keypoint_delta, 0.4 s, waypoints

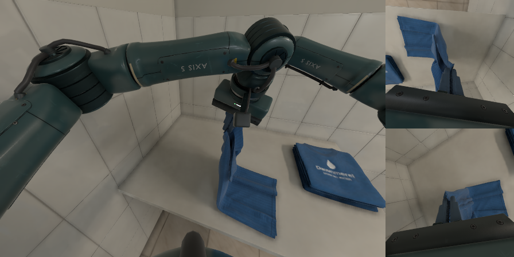R 199 216 506, -2 91 42, 86 23 -45, 5. L 99 220 311, -5 94 34, -85 -22 47, 3. Base. Head 0 36. Camera 1445, 0 59 81, 100 0 0

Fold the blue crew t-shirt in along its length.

R499479499505500501496499504 L495479502496498505502501500 B500500500 E501500
